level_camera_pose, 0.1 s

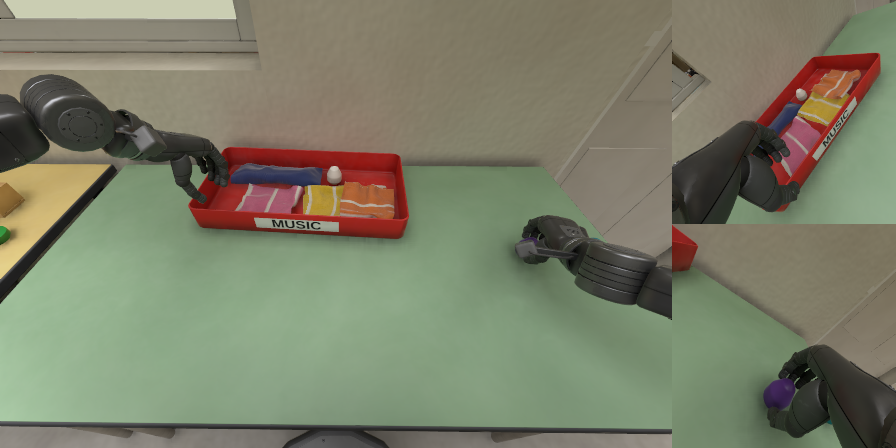R 427 478 374, 11 94 32, 28 -34 90, 41, tips 15 19 124, 21 75 125, 4 75 125, -12 75 122, -27 77 109. L -239 338 406, 8 100 2, -47 5 -88, 35, tips 15 -22 124, 21 -72 125, 4 -72 125, -13 -73 122, -27 -75 109. Base. Head 0 40. Camera 515, 0 73 68, 100 0 0
R607619343511594532528466590041t500500500i500500500m500500500r500500500l500500500 L440585352508600502453505412035t500500500i500500500m500500500r500500500l500500500 B500500500 E500500

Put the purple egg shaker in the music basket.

R607619343511594532528466590033t500504500i500498500m500498500l500501500 L440585352508600501453505412035
